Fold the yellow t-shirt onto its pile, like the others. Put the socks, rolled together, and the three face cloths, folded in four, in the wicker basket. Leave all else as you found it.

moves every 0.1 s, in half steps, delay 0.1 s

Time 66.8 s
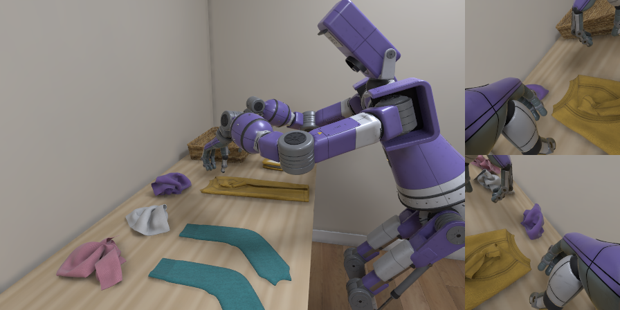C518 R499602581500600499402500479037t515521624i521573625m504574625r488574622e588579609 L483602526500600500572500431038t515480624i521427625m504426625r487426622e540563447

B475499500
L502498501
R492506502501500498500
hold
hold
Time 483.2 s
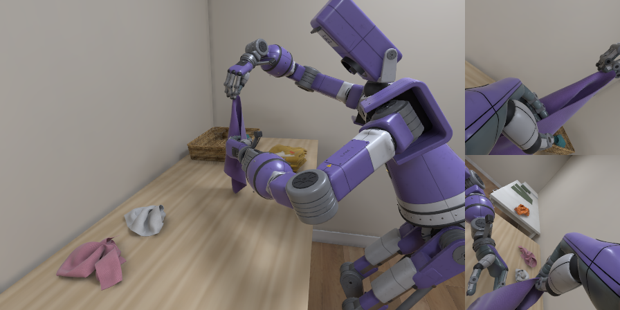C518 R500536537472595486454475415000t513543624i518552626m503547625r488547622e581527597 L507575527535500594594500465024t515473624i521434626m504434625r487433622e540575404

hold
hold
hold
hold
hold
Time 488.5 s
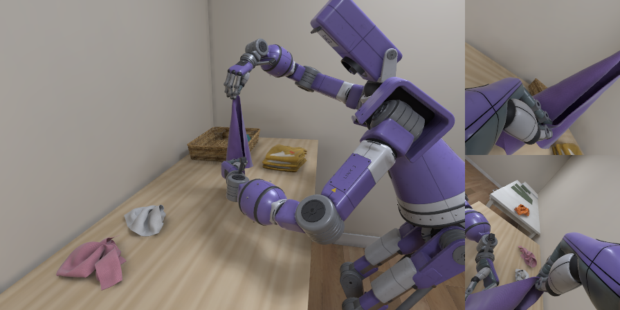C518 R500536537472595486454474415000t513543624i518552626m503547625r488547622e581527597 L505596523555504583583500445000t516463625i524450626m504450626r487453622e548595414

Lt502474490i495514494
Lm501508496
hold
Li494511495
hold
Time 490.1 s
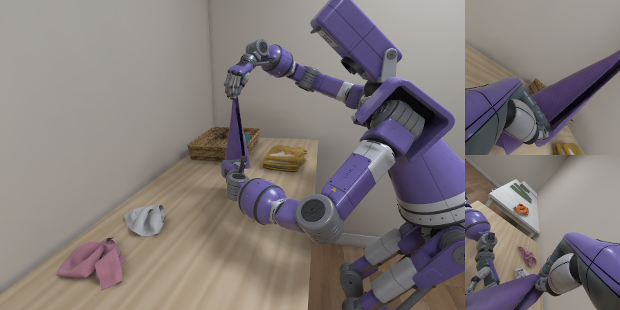C518 R500536537472595487453474416000t513543624i518552626m503547625r488547622e581527597 L505595523555506584584499445000t510461624i518453624m505450626r487453622e548594413

R517490507497524496500 L503472470473494515500e478422445
R518492510497526496500 L504468468473494515500e480416448
R517494511497526496500 L504470468473494515500
R517496511497526496500 L502468467473492515500
R518498510497526496500 L502466467473492515500
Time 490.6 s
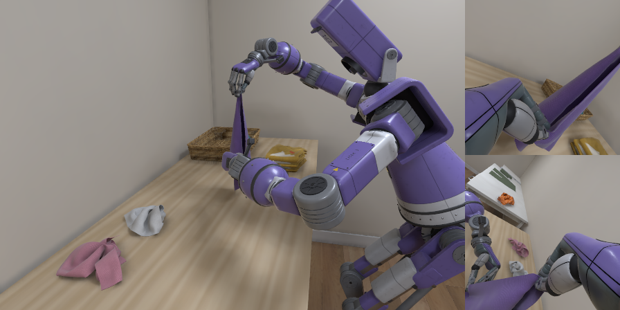C518 R504534539472596491435474428000t514543624i517552626m503547625r488547622e587524600 L506589515548530583587499450000t510461624i518453624m505450626r487453622e543574400

R518502510497526496500 L502464467473494515500
R518502510496524498500 L501464469473494515500
R518504510496526498500 L501464469473494515500
R519506511497526496500 L501464469473492515500
R519510511497526496500 L501462469471492516500
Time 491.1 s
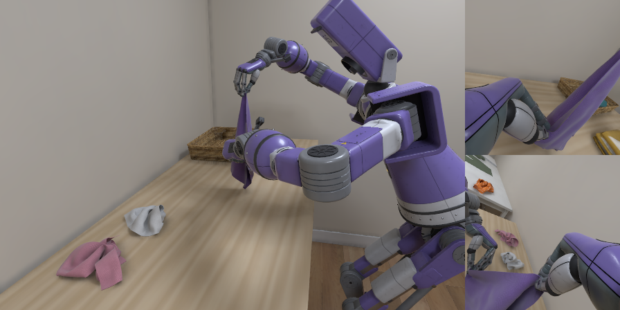C518 R509535542473596494420474446000t514542624i517552626m503547625r488547622e593522603 L506581507537555575590500456000t510461624i518453624m505450626r487453622e543555392

R518512510497526496500e518492505 L502462471471492516500
R517514507497526496500e519486503 L501462473473494515500
R517516507497526496500e516492504 L501464473473494515500
R518518505497526496500 L503462474473492515500
R518518505497524496500 L504464477473492515500
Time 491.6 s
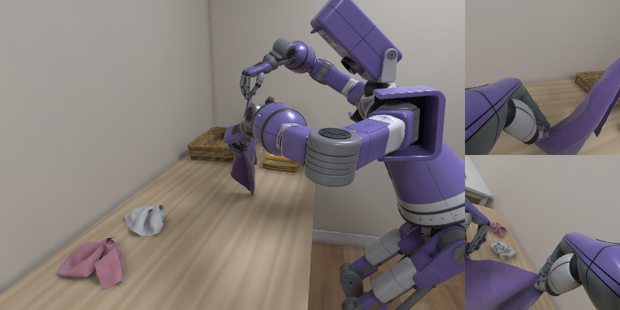C518 R514538544475597498409475467000t515542624i517552626m503546625r488547622e598520605 L506572498522576561593503463000t510461624i518453624m505450626r487453622e544547389

R516520504497524496500 L503464479473494515500e495462509
R515522501497526496500 L503466481473494515500
R516522500497526496500 L503466481473492515500
R516524500497526496500 L505470482472492514500
R515520497499526497500 L504468484473494515500
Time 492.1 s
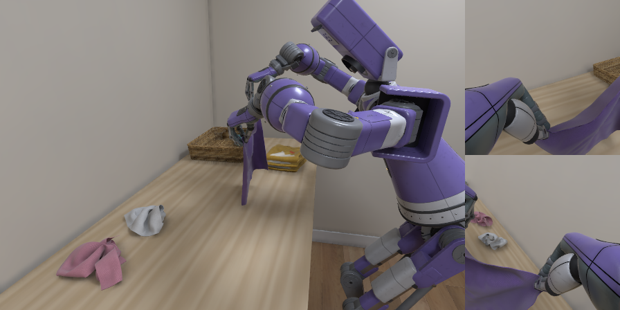C518 R518544545478597501403478489000t516542625i517552626m504546625r488547622e599519605 L506563492507590543594508468000t510461624i518453624m505450626r487453622e543538391

R515522494497526496500 L505470487473494515500
R513522493497526496500 L507474488473492515500
R512522495497526496500 L508474490472492514500
R513522493497526496500 L506474489472492514500
R511520492497522496500 L506478489474494513500
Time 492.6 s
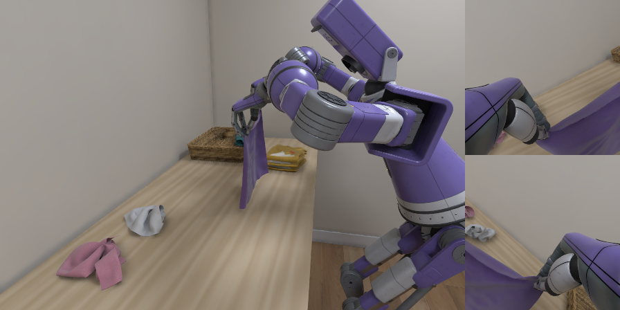C518 R522549544481598504403480513000t516542625i517553626m504546625r488547622e596518603 L507556487492598520595513472000t510461625i518453624m505450626r487453622e540530397

R508514493499518497500 L506484494480496512500e496468520
R507510495501512498500e492490489 L504490497486496508500e497474514
L501494498e499490506
R500498500500502500500
hold
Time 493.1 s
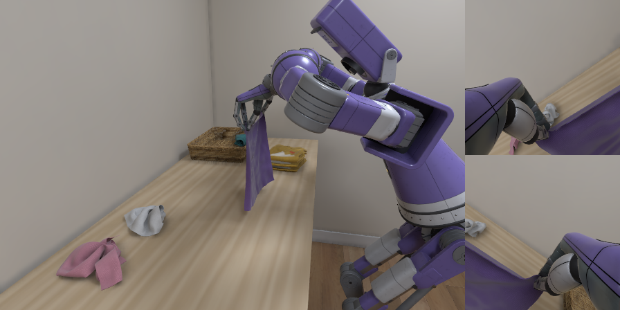C518 R524552543483598505405482526000t516542625i517553626m504546625r488547622e593516600 L508552485483598505595518474000t510461625i518453624m505450626r487453622e538524402

R500500500 L500502500
hold
hold
L502502501
R501500498
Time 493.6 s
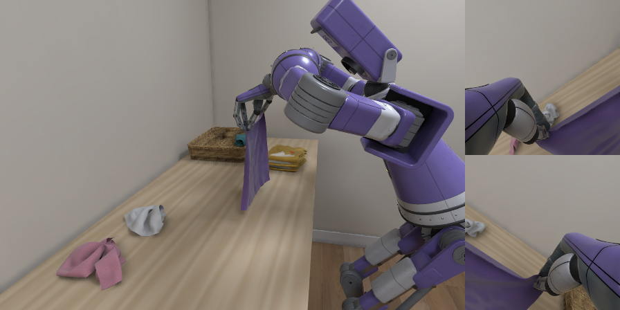C518 R524552543483598505405482527000t516542625i517553626m504546625r488547622e593516600 L508552485483598505595517474000t510461625i518453624m505450626r487453622e538524402

hold
hold
hold
hold
hold
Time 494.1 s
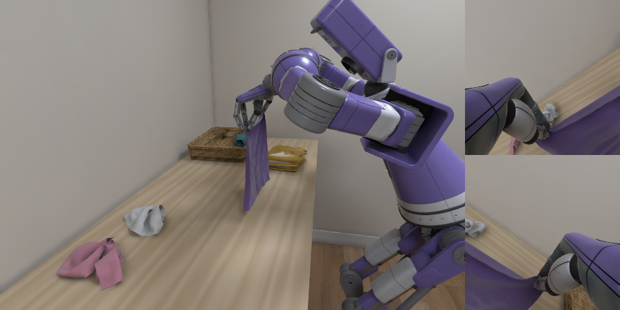C518 R524552543483598505405482527000t516542625i517553626m504546625r488547622e593516600 L508553485483598505595517474000t510461625i518453624m505450626r487453622e538524402

hold
hold
hold
hold
hold
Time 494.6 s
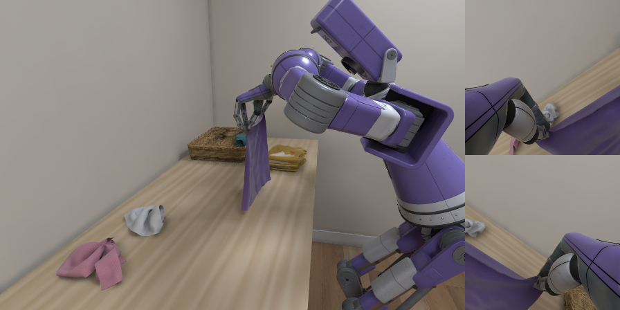C518 R524552543483598505405482527000t516542625i517553626m504546625r488547622e593516600 L508553485483598505595517474000t510461625i518453624m505450626r487453622e538524402

B499500500
B492500500
B480501500
B466501499
B453501499
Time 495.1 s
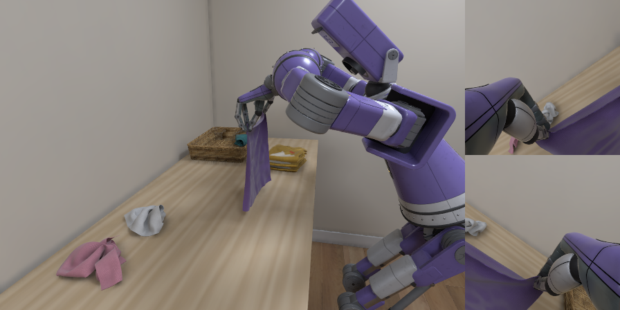C518 R526553542484599505405483527000t516542625i517553626m504546625r488547622e596516599 L510553485484599504595517474000t510461625i518453624m505450626r487453622e541524401

B444501499
B438502499
R502500501 B436502498
B435502498
B440501499
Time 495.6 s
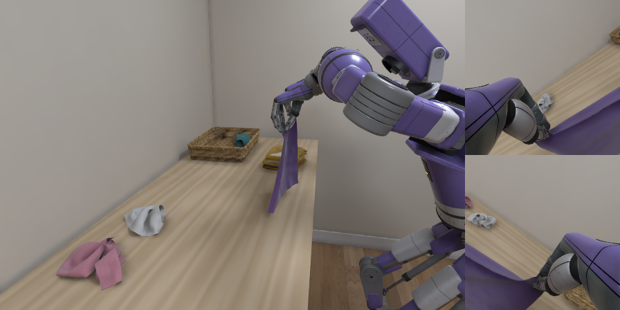C518 R555553534483598505405483527000t516542625i517553626m504546625r488547622e625516591 L539553477484599505595517473000t510461625i518453624m505450626r487453622e569524393

B446501499
B455501499
B468501499
B481500500
hold
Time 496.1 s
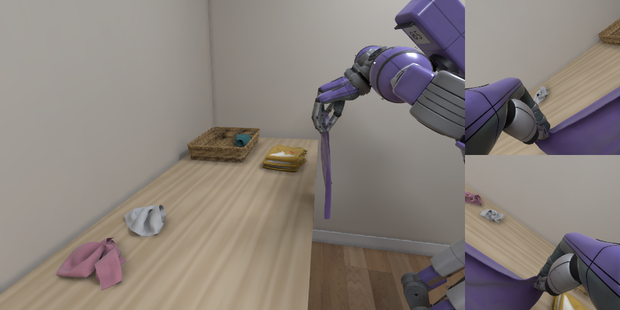C518 R581552527483598505406482528000t516542625i517553626m504546625r488547622e650516583 L565552469483598505595518473000t510461625i518453624m505450626r487453622e593524386

hold
hold
hold
hold
hold
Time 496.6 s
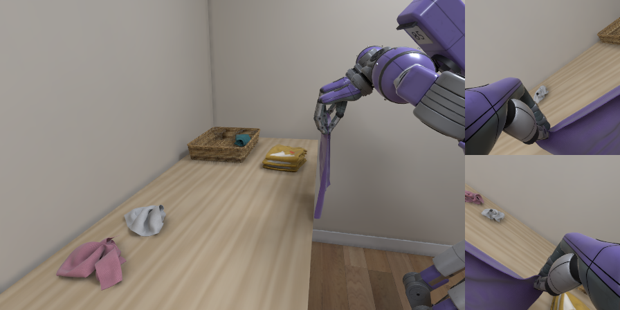C518 R582553527483598505406482528000t516542625i517553626m504546625r488547622e651516583 L565553469483599505595517473000t510461625i518453624m505450626r487453622e595524385

hold
hold
hold
hold
hold
